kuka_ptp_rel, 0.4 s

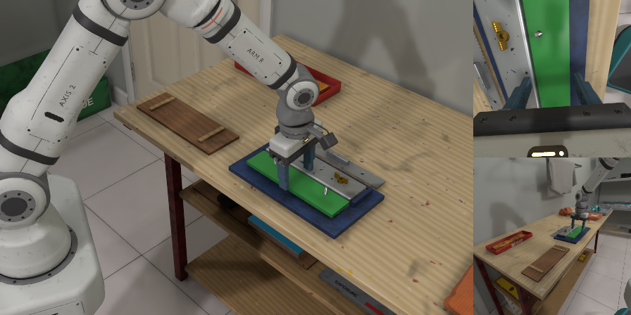R joints 1 31 105 4 38 -117, 602 0 810, 10 4 -99, -92 -39 -11, 66. Torso joints 378. Base. Camera 139 -825 1586, 29 73 -62, 93 -37 1

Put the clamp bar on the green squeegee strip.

PTP_REL {A1 -1.80, A2 2.43, A3 -10.06, A4 -1.32, A5 9.46, A6 3.06}
GRIP(30.3)
